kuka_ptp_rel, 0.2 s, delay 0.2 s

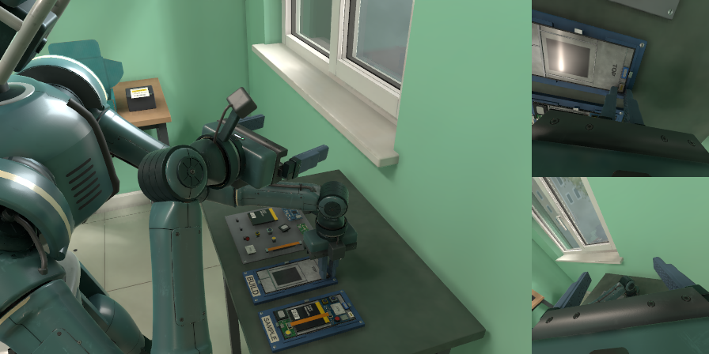R joints 41 35 -13 143 -131 74 32, 436 -111 470, 78 60 -16, 59 -80 -12, 110. L joints 50 -14 -17 37 3 -89 -62, 571 45 27, 0 2 -100, 99 11 0, 13. Torso joints 448. Base. Camera 299 -669 757, 15 84 -53, 98 -20 -3

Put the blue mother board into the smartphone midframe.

R: PTP_REL {A1 0.06, A2 0.02, A3 0.06, A4 -0.03, A5 0.10, A6 0.02, A7 0.00}
L: PTP_REL {A1 -4.46, A2 2.94, A3 -2.73, A4 10.54, A5 -3.23, A6 -3.21, A7 -7.73}
L: GRIP(53.3)
